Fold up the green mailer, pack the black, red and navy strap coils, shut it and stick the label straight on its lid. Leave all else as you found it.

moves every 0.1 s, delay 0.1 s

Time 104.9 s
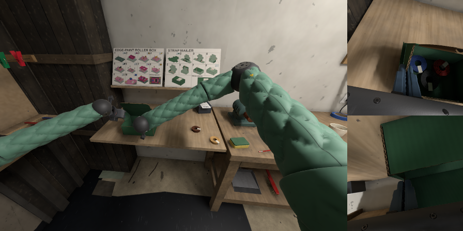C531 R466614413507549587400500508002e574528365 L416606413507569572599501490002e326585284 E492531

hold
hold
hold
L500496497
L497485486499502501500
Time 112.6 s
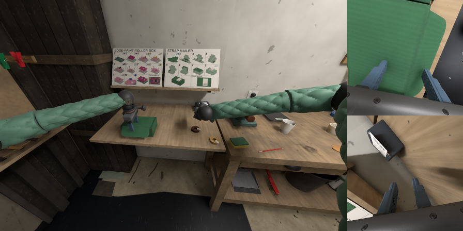C531 R546607438496543590460582459030e652537331 L436618403501599516491516402070e341567309 E492531

R539500522501490484500e515513487
R538499522501490484500e512511489
R540500523501490484500e511512490
R536500521501490485500e507509493
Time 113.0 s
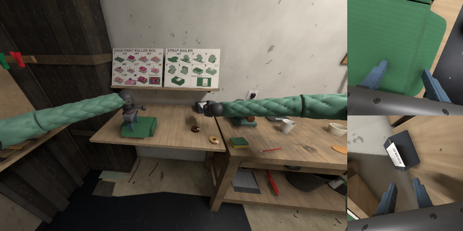C531 R564607449493543590487589456033e661543323 L436618403501599516491516402070e341567309 E492531

R523499513501494490500e502504498
R507497504e497502504
hold
R499498499500500500500
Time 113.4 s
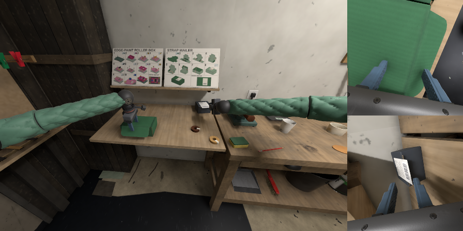C531 R574607455491544590504590457033e664544320 L436618403501599516491516402070e341567309 E492531

hold
hold
hold
hold
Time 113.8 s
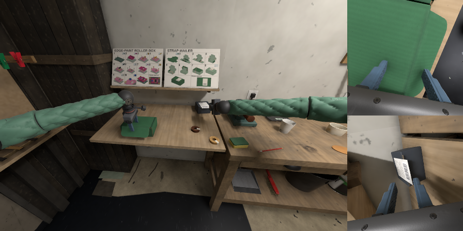C531 R574608455491544589504590457033e665545320 L436618403501599516491516402070e341567309 E492531

R498498498
R496498499
hold
hold
hold
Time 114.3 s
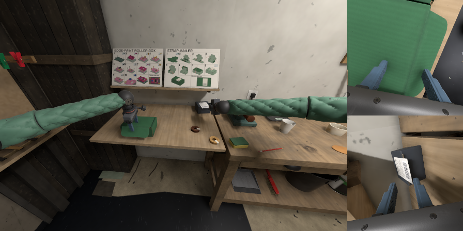C531 R573607455491544589504590457033e664545320 L436618403501599516491516402070e341567309 E492531

R498508511500500500497
R497516523500500500496
R496519527
R497515526e478505524
